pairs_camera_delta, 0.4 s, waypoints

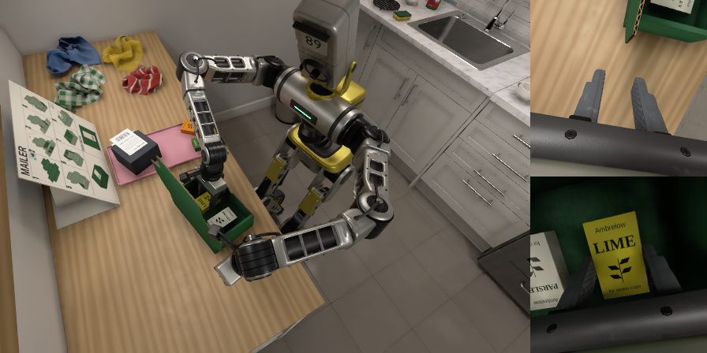R -199 76 952, -25 68 69, -67 -63 39, 51. L -79 208 687, -31 30 90, 75 -51 42, 30. Base. Camera 864, 7 -58 -81

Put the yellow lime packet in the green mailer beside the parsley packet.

R: rotation rx=+0.1 ry=+0.0 rz=+0.0 grip=+17 | L: position x=+0 y=+0 z=+0 | base forward=+0 left=+0 turn_left=+0.0
